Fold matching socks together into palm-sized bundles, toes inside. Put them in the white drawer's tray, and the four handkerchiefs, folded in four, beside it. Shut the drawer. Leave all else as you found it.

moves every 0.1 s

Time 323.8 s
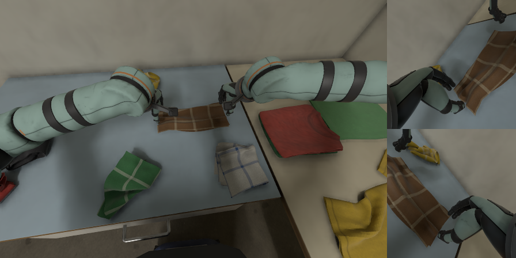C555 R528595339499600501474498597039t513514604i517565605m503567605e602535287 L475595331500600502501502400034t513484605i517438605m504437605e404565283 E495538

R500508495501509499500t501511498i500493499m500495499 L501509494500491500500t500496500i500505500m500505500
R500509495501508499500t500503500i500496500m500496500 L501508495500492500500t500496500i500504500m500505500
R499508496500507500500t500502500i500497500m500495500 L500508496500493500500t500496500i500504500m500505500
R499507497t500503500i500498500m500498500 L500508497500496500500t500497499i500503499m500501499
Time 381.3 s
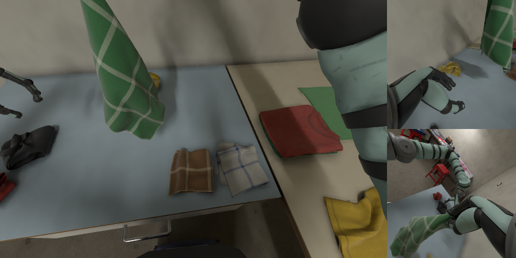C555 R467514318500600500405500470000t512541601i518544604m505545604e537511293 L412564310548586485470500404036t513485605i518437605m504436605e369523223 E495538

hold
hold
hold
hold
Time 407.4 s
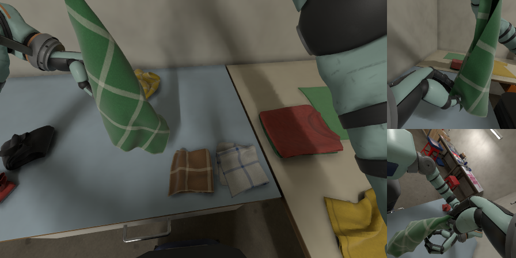C555 R468514304500600500414500449000t511541601i517545604m505546605e539514295 L458558310547564439421500439012t513472604i518448605m503447605e388569269 E495538

Lt500501500i500501500m500501500
L501498499t500495499i500504499m500502500
Lt499505502i500497501m500500501
Lt500500501i500501500
Lt501493498i500504499m500503499
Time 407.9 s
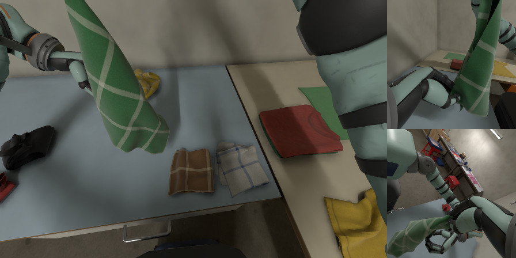C555 R468514304500600500414500449000t511541601i517545604m505546605e539514295 L458558310547564439421500439006t513469604i517451604m503449605e388569269 E495538

Lt500500501i500501501m500503500
Lt500496499i500501500
Lt501491497i500505498m500503499
Lt501486494i499509496m500505498
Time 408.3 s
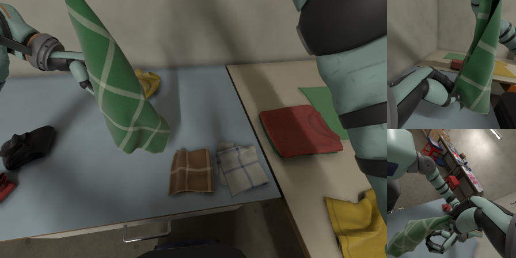C555 R468514304500600500414500449000t511541601i517545604m505546605e539514295 L458558310547564439421500439000t513465603i518454604m503452605e388569269 E495538

Lt503478489i499515493m500508496
Lt504474485i499518491m501508496
hold
hold
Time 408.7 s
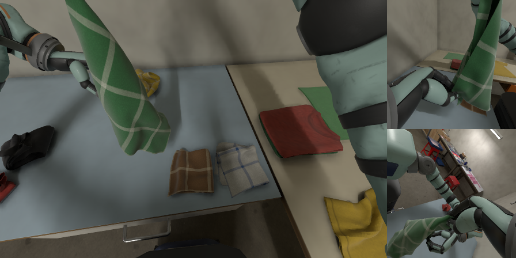C555 R468514304500600500414500449000t511541601i517545604m505546605e539514295 L458558310547564439421500439000t512463602i517454604m504456603e388569269 E495538

Li500519491m500507497
hold
hold
R504499500500505500500 L500498499501497501500t505476486i500518491
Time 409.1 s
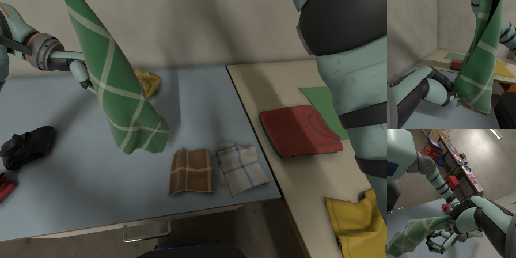C555 R468514304500600500414500449000t511541601i517545604m505546605e539514295 L458558310547564439421500439000t512461602i517455604m504456603e388569269 E495538

R506500501500510500500 L499497499502494502500
R508501502500513500500 L498497498502493502500
R510501504500515500500 L497496497502492502500m500508496
R511502505500517500500 L497495497503491503500e495502493
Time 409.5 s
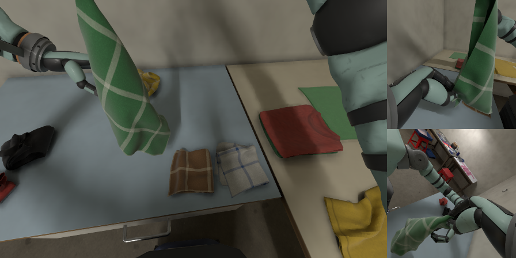C555 R471514306500600500406500466000t511541601i517545604m505546605e546515297 L457558310551567446428500431000t512461602i517455604m504456603e385569265 E495538

R513503506500518500500 L496495498503490503500t505475485
R513503506500517501500 L496495498503491503500
R513504505500517501500 L497495498503491503500
R513504505500517500500 L497494498502491503500i500519490
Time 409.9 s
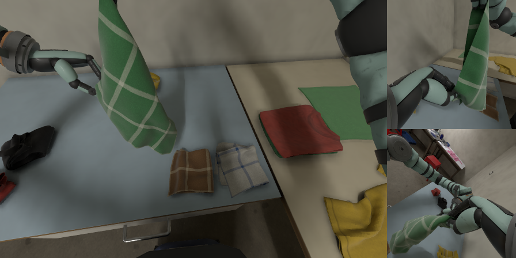C555 R476517309500600500400500493000t511541601i517544604m505546605e556516298 L455557310555572457438500421000t511461602i517455604m503457603e382568262 E495538

R513504505500517500500 L497493498502491503500
R514505505500518500500 L497492499502490504500
R515506505500518500500e518503500 L497492500502489504500
R515506505500518500500t506522487e515503500 L498491500502489504500
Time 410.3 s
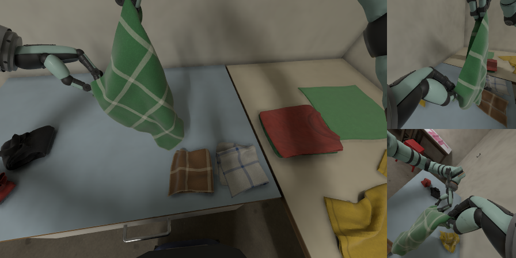C555 R482520312500600500402500520000t511541601i517544604m505546605e565516298 L453554311557576468451500413000t511461602i517455604m503457603e378564258 E495538

R514506505500518500500 L498491500502490505500
R513505504500516500500 L498492499502491504500
R512504503500515500500 L498493499502491503500
R509502502500514500500 L499494499502492503500
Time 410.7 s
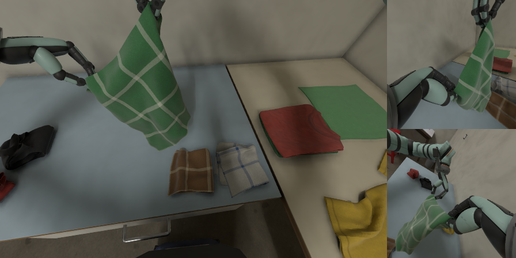C555 R487523314500600500410500544000t511542601i517544604m505546605e571516296 L452551311556580479465500406000t512461602i517455604m503457603e376559256 E495538

R506501501500511500500 L500495499502494503500
R503500500500506499500
hold
hold
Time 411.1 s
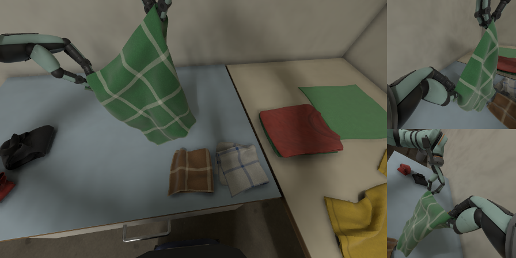C555 R489523314500600500416501554000t511542601i517544604m505546605e573514295 L452550311555582483470500405000t511461602i517455604m503458603e375557255 E495538

R501499499
hold
hold
hold
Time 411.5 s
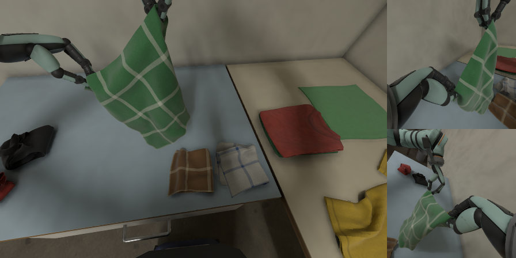C555 R489523314501600500415501553000t511542601i517544604m505546605e573514295 L452550311555582483470500405000t511461602i517455604m503458603e375557255 E495538

hold
hold
hold
hold
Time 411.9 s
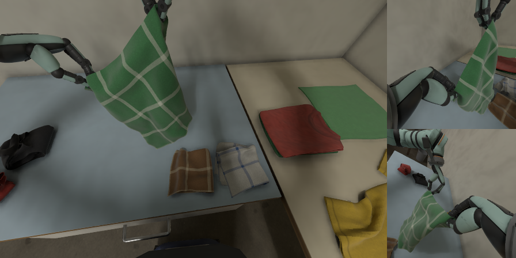C555 R489523314501600500415501553000t511542601i517544604m505546605e573514295 L452550311555582483470500405000t511461602i517455604m503458603e375557255 E495538

hold
hold
hold
hold
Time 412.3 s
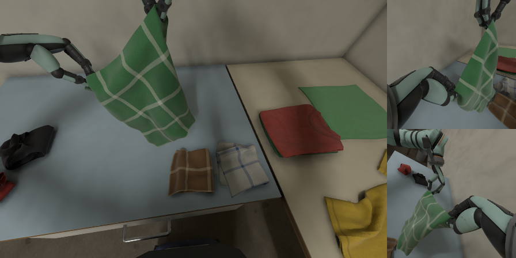C555 R489523314501600500415501553000t511542601i517544604m505546605e573514295 L452550311555582483470500405000t511461602i517455604m503458603e375557255 E495538

hold
hold
hold
hold
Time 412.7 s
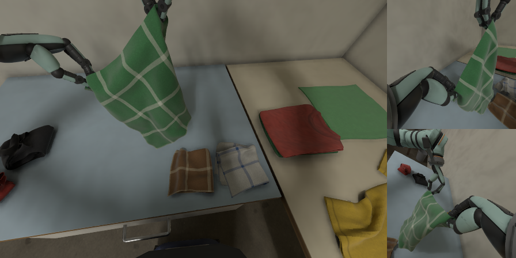C555 R489523314501600500415501553000t511542601i517544604m505546605e573514295 L452550311555582483470500405000t511461602i517455604m503458603e375557255 E495538

hold
hold
hold
hold
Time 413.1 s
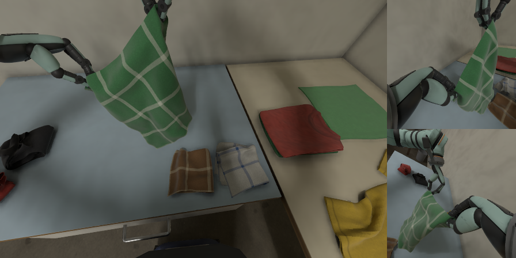C555 R489523314501600500415501553000t511542601i517544604m505546605e573514295 L452550311555582483470500405000t511461602i517455604m503458603e375557255 E495538

hold
hold
hold
hold
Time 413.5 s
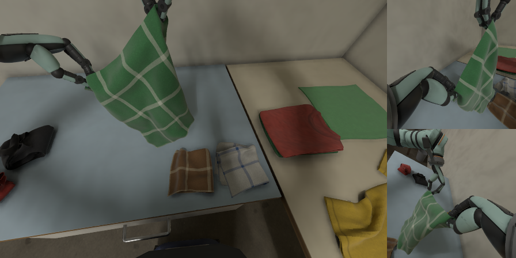C555 R489523314501600500415501553000t511542601i517544604m505546605e573514295 L452550311555582483470500405000t511461602i517455604m503458603e375557255 E495538

hold
hold
R502500500500504501500 L501498499500497503500
R504501500500508501500 L501497499501495507500
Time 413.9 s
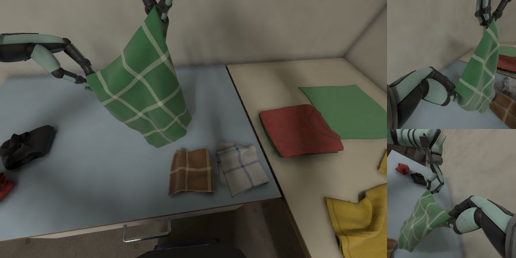C555 R489524315500600499418500557000t511541601i517544604m505547605e573514295 L451550311553584484472500404000t511461602i517455604m503458603e375556255 E495538

R507504501501510500500 L501496498502495509500
R509506502501512500500 L500496499502494509500
R509508502500513500500 L500496499502493510500
R510510503500514500500 L500496499502493512500
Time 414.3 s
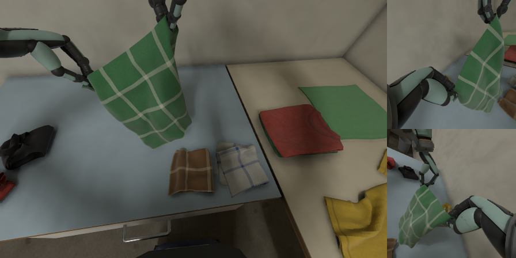C555 R492527316500600500430500571000t511542601i517544604m505547605e576512294 L451549312541591492482499402000t512461602i517455604m503458603e375548256 E495538

R511511504500514500500m499489494 L500496499502493512500
R511511503500514500500 L501495500502492512500
R510511502500514500500i499482491 L501495500502492512500
R509512502500514500500 L501496499502493511500
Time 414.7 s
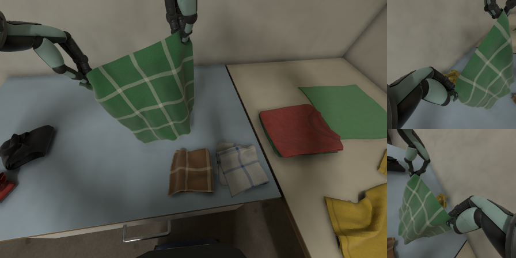C555 R496533318500600500447500585000t510542601i517544604m501546605e580511292 L450549312524597498494500400000t512461602i517455604m503458603e377539259 E495538

R508512502500514500500 L502496500501493511500
R507513502500514500500 L502496500500494512500
R507515502500514500500 L503496501499494513500
R507516501500514500500 L504496501499494513500
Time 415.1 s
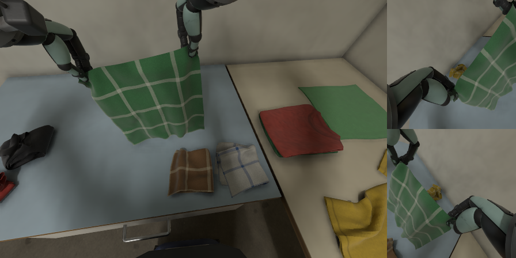C555 R499540319500600500466500594000t510542601i518544604m501546605e581510291 L450548313506600499504499400000t512461602i517455604m503458603e382531264 E495538

R506515501500513499500 L503496501500494513500
R505514501500513499500 L503497500500494512500
R504510500501511500500 L502497499500495510500
R503506500501509500500 L502497499500496509500
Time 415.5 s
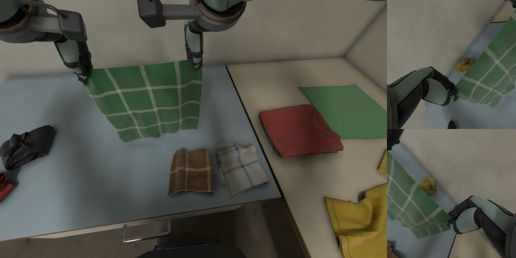C555 R501546320500600500484500599000t510542601i518544604m501546605e580509291 L450547313489599499512500401000t512461602i517455604m503458602e388523269 E495538

R501502499500505500500
hold
L500499499500500500500
hold
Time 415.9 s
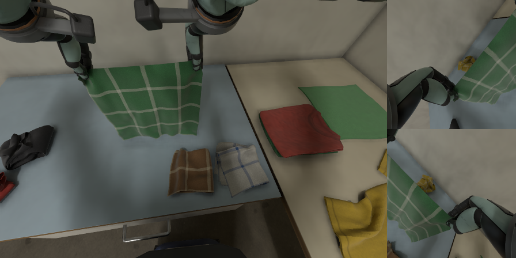C555 R501547320500600500487500599000t510542601i518543604m501546605e579508291 L450547313487599499513500401000t512461602i517455604m503458602e390521270 E495538

R501498499
L501498499
hold
R500499500 L501499500
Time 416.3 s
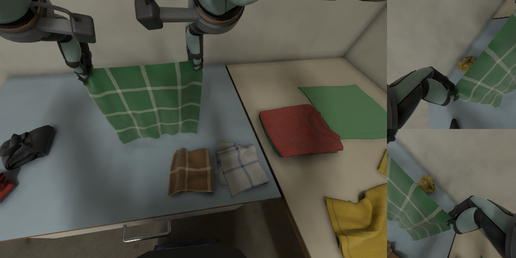C555 R501547320500600500486500599000t510542601i518543604m501546605e579508291 L450547314487599499513500401000t512461602i517455604m503458602e390521270 E495538

R500501502 L500501501
R500504504 L500504504
R500507507 L500506508e501514507
R500508510e499513507 L499508510i499519490
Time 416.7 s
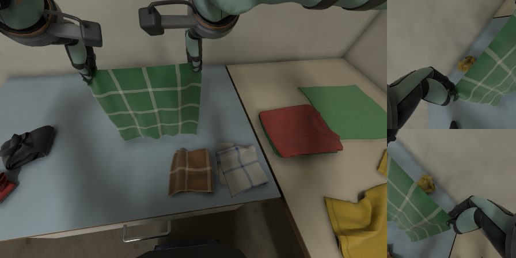C555 R501550323500600500486500599000t510542601i518543604m501546605e579510292 L450550317487599498513500401000t512461602i517455604m503458603e390524271 E495538

R499509511e498515508 L499509510
R499510510 L499510510
R499510511 L498510511
R499510512 L498510512500500499500
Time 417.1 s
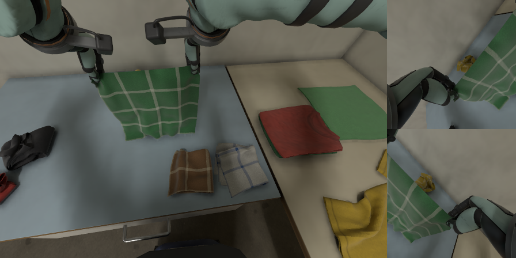C555 R500555329500600499486501599000t510542601i518543604m501546605e578516295 L449555322487599498513500401000t513461602i518455604m503458603e390530274 E495538

R499511512 L498511513
R498512513 L498511513501500499500
R498512513 L499511513501500498500
R499512513 L499512513
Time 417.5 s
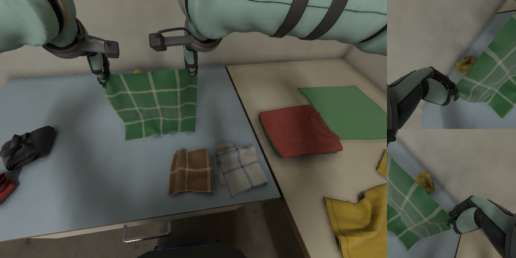C555 R499561335500600499486501599000t510542601i518543604m501546605e577520297 L448561329489599498513499401000t513461602i518455604m503458603e391536275 E495538

R499512513 L498512512501500499500
R498512512 L498512511501500499500
R499513512 L499512512e503520505
R499513512 L499513512501500499500
